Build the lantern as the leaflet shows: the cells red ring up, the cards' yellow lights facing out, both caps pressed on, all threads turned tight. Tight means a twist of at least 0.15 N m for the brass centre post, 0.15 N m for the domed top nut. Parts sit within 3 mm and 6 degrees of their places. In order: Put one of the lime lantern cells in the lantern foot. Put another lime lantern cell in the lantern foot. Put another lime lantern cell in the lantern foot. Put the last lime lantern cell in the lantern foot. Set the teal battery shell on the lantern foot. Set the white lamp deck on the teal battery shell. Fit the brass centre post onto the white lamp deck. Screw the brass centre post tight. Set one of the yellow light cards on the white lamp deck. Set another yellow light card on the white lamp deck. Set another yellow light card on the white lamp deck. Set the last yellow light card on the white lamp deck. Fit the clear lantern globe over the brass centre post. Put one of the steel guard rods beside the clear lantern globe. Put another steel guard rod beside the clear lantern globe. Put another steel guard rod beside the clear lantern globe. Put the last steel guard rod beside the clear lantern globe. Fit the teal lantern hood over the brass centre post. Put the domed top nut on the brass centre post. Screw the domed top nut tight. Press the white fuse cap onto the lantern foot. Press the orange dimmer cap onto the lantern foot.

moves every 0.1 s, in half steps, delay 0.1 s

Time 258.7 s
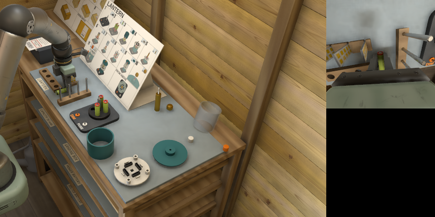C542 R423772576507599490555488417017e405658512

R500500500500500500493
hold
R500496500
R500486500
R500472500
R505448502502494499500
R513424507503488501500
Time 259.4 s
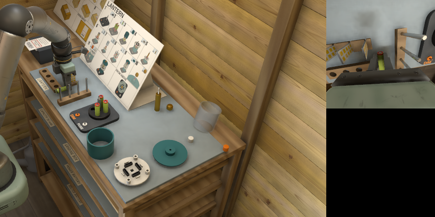C542 R423769576507599490555488417017e404656510

R521412514503478505500
R531416520503468505500
R540438525505460506500
R541466528506456508500
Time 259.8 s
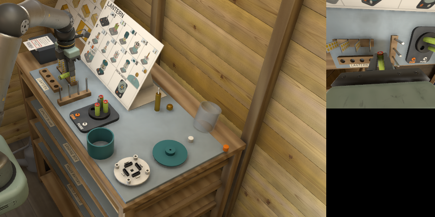C542 R427751578506600494569491428017e404652503

R541498526505458509500
R534524523504464507500
R523554515503474505500
R514578509502484504500
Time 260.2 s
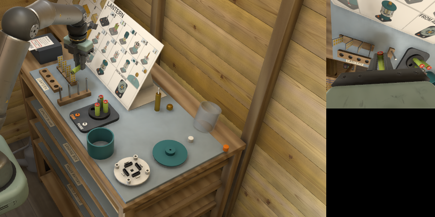C542 R436749584501600499588498452017e411656505

R506588504
R503584501
R498560501
R500534500
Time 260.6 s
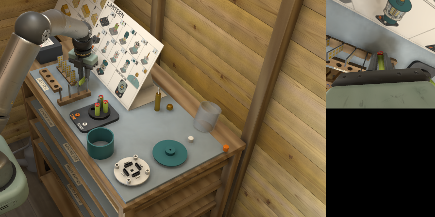C542 R438767585499600499591500459017e417662511

R501516497
R499506498502500499510
R500502500502500499509
hold
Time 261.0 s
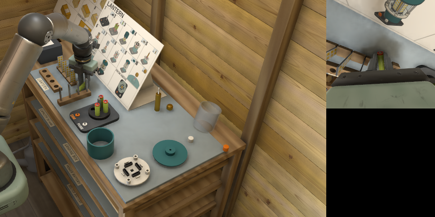C542 R438772585500600500591500459027e418663512

hold
R500498500498500501500
hold
R500500500498500501500
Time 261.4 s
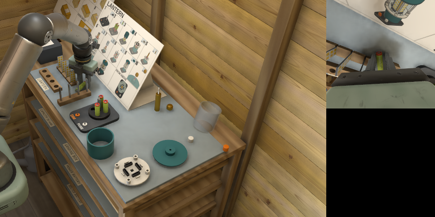C542 R438772585500600500591500459026e418664512

R500500500495500503500
R500498500488500504500
R500496500480500508500
R499496498469500514500
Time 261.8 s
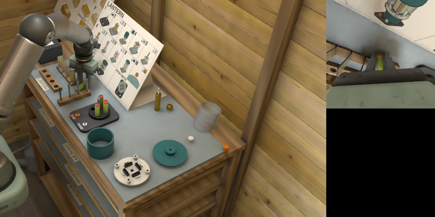C542 R438772585498600495591500459026e419665514

R497498495462500517500
R495498494456500520500
R498500496457500518500
R500502500464500514500
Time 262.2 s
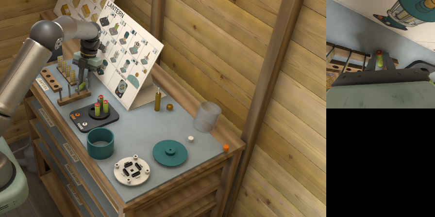C542 R438771584485594468591500459026e423678525

R499502498476500510500
R499502498488500506500
R499502498493500504500
R500500500
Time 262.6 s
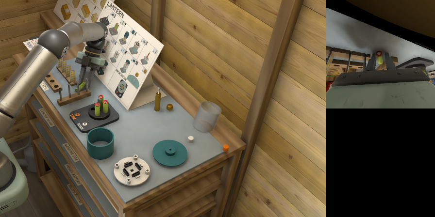C542 R437771584478584451591500459026e425689533

hold
hold
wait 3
R498500501498502501500
R497500504
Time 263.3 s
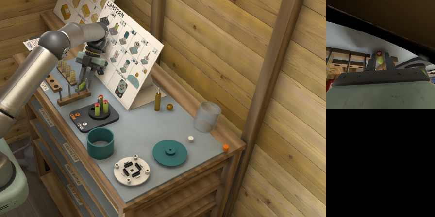C542 R437771584477583449591500459026e425690533

R497500504500502500500
R496500502500502500485
hold
hold
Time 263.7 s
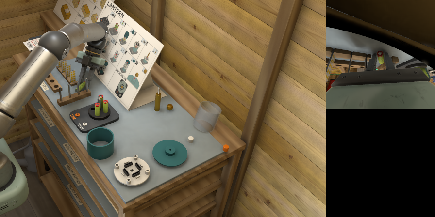C542 R437771585476583449590500457017e425691534

hold
R500500500500500500493
hold
R500498500
R500488500
R500474500
R501450497503500496500
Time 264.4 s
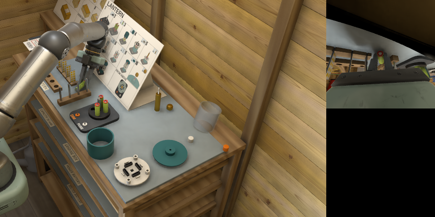C542 R437770585476583449590500457017e424691534

R503426492503502492500
R506406486503506485500e485438463
R509398482507508478500
R510404475510510472500
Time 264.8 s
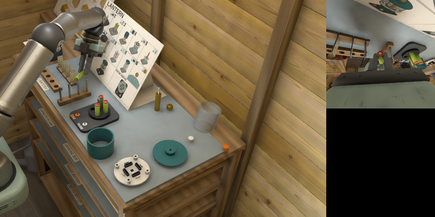C542 R438752583482586452589493454017e422681528

R510418472511512469500
R514444470512512471500
R514466470514512470500
R512484471514512470500
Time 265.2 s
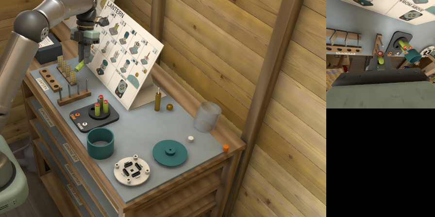C542 R440737576499592462581479445017e414664516

R512496471514512470500
R512500471517514471500
R512500471517514471500
R511498474517512471500
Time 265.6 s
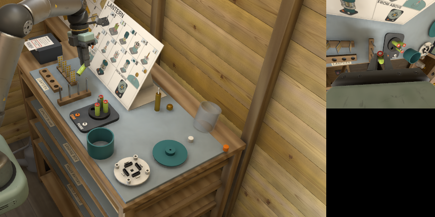C542 R443735569517595472568468434017e406654505

R511498474519512472500
R512498471520512474500
R512498471520512474500
R510498472520512474500
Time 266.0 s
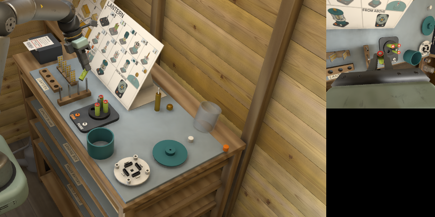C542 R446735563535592484554466423017e398647495

R512496471520512474500
R512496471520512474500
R512496471523512475500
R512496471524512476500
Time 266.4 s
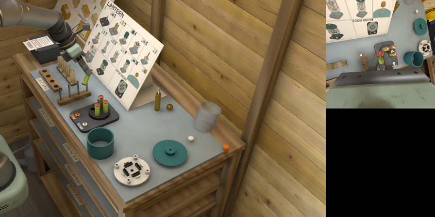C542 R448735557552585494540469414017e391643486

R510496472524512476500
R510496472524510476500
R511498469524510476500
R511504469527510477500
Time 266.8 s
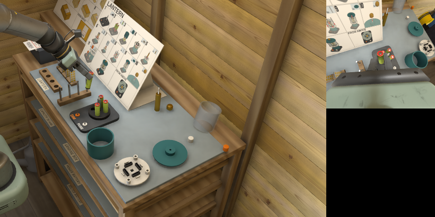C542 R451734550567574504528480406017e386641478

R510516472527508477500
R510536475524506481500
R507556478521506485500
R504564487516504487500
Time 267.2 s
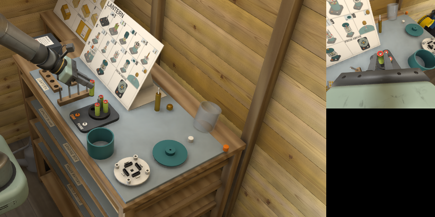C542 R453740544578561513520495402017e384640475

R503560492510502493500
R501542497
R500524500
R500512500
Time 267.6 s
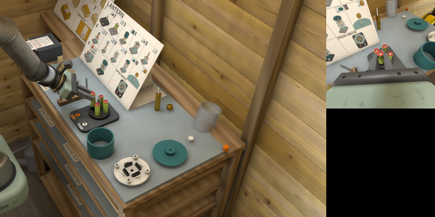C542 R454751543581556515519500402017e389643486

R500506500
hold
hold
R500500500
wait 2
R500502500
R499506498
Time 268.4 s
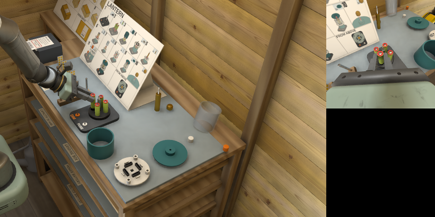C542 R454752543581556515519500402017e390643487

R499510498
R500510500
R500510500
R500510500
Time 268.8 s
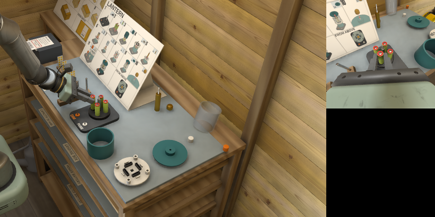C542 R453754542581556515519500402017e391644489

R500510500
R500510500
R500508500
R498508501
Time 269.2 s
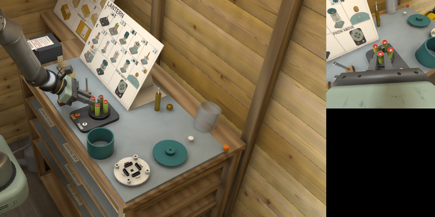C542 R453756542581556515519500402017e392645491

R500508500
R500504500
hold
hold
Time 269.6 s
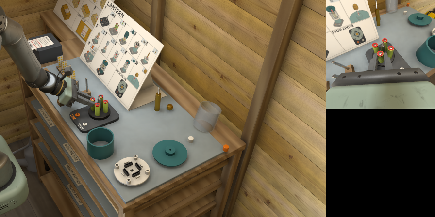C542 R453758543581556515519500402017e392645493

R500502500498500501510
R500502500498500501508
hold
hold
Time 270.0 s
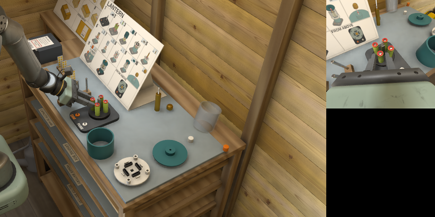C542 R453758543581557515519499402025e393645493

hold
R500498500
R500492500
R500484500
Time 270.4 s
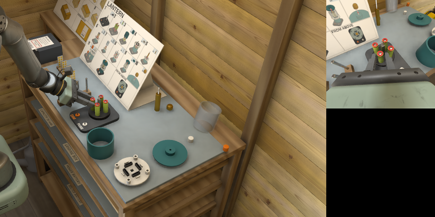C542 R453758543581557515519499402025e392645493

R500468500
R500446500
R501432497501500502540
R504430491500504504540
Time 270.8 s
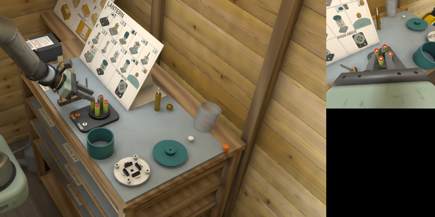C542 R453748542581557515519499402025e389643485

R508442480499508512540
R510464468496512518540
R512484458497516524540
R516498452497518529513
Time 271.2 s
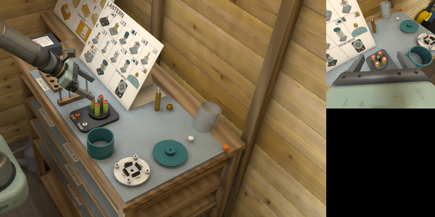C542 R455738537575565508512499401107e383640471

R515504447498518530500
R515506447499520530500
R514506448500520531500
R514506448501520533500
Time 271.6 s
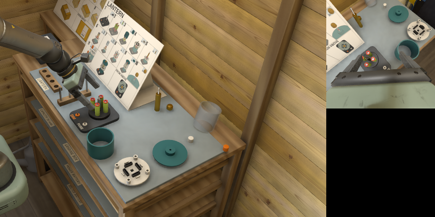C542 R458738525559581498497500400109e381639466

R514504448503520532500
R513504451504518529500
R512504449504518529500
R513504451505520531500
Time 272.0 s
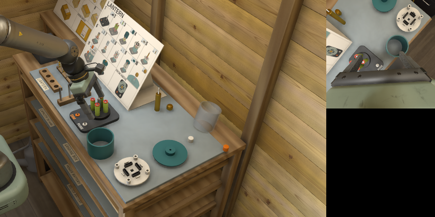C542 R461739514537593494482500402109e382639464

R513502451507520530500
R513502451508520529500
R511508456510518528500
R512520462508516525500
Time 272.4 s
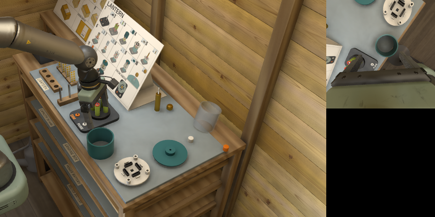C542 R464740503514599496467501406109e386639466

R509538469506514520500
R505556479504508512500
R503558489503504505500
R500542496
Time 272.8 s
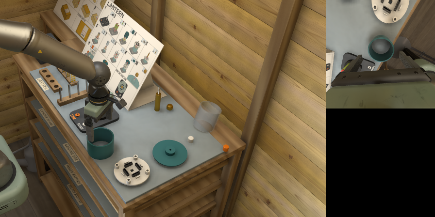C542 R466750497500600500459500409109e393641471

R499524498
hold
R501502502
hold
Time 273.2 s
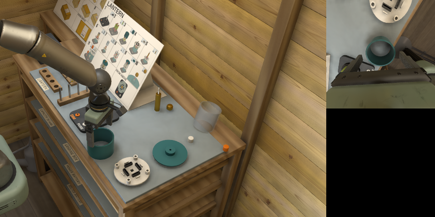C542 R466754497500600500459500409109e397642473

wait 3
R499502503
R499508503
R500516500
R499526498
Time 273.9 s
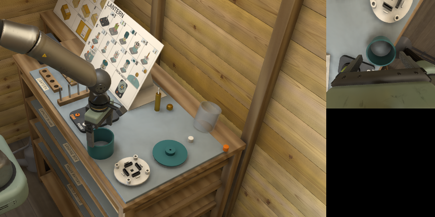C542 R466755497500600500459500409109e397642474

R500534500
R500530500
R500518500
R500508500
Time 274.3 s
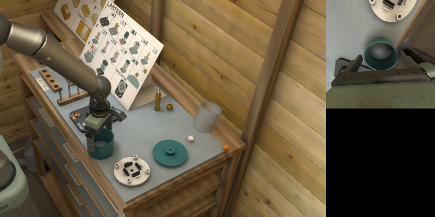C542 R466761497500600500459500409109e401643477

R500504500500500500481
hold
hold
hold
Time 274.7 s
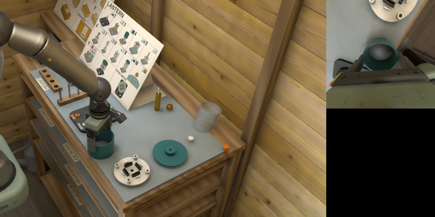C542 R466763497500600500459500409094e401643477

R502500499500500500495
hold
R500498500
R500490500
R499478503
R498458510
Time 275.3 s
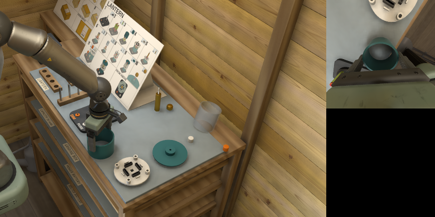C542 R466762497500600500459500409094e401643477

R497438524
R493422547
R490414568
R486418586
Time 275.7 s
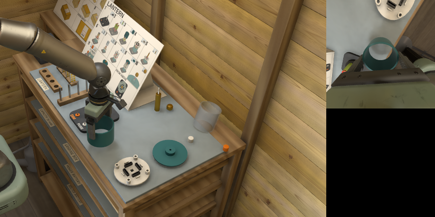C542 R465749503500600500459500409094e395641473

R484430596
R483454599
R485474598
R488488590
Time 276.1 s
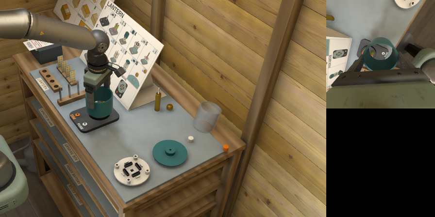C542 R462734523500600500459500409094e393641475

R489498575
R491510552
R493524530
R498546514
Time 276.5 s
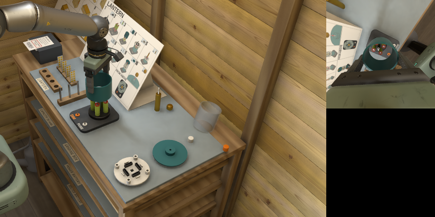C542 R459733540500600500459500409094e396643483

R502566504
R502574499
R499568498
R500548500
